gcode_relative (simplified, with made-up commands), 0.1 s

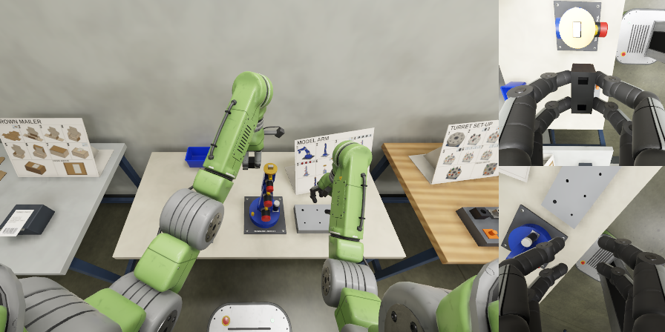R 467 -274 299, -1 0 -100, -78 -63 1, 38, tips 18 -27 146, 18 27 147, -18 26 147, -18 -27 146. L 541 -10 449, -1 1 -100, -100 0 1, 20, tips 18 19 146, 18 -17 146, -18 -18 146, -18 18 146. Base. Head 0 52. Camera 109 -2 979, 61 0 -79, -1 -100 0

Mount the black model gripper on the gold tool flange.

T1 G91 G1 X0.0 Y0.0 Z0.0 A0.0 B0.0 C0.0 S38.4
T2 G91 G1 X2.3 Y-17.2 Z1.6 A0.0 B0.2 C0.3 S5.2
